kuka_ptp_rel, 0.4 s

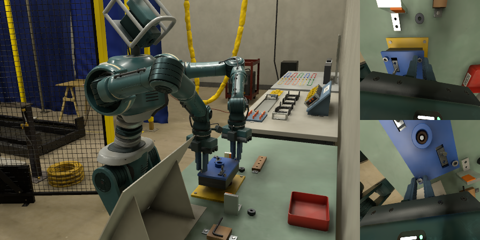R joints 107 21 -127 120 -90 55 -162, 338 -78 928, -1 0 -100, 97 -25 -1, 17. L joints 95 24 -114 102 90 -68 153, 426 74 928, 0 0 -100, 97 -24 0, 14. Torso joints 455. Base. Camera 755 -1127 1434, -41 87 -27, 91 42 -3

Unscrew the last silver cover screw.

R: PTP_REL {A1 0.24, A2 0.10, A3 0.16, A4 0.13, A5 0.25, A6 0.15, A7 -0.05}
R: GRIP(26.4)
L: PTP_REL {A1 0.20, A2 0.13, A3 0.14, A4 0.31, A5 0.09, A6 -0.19, A7 0.11}
L: GRIP(26.6)
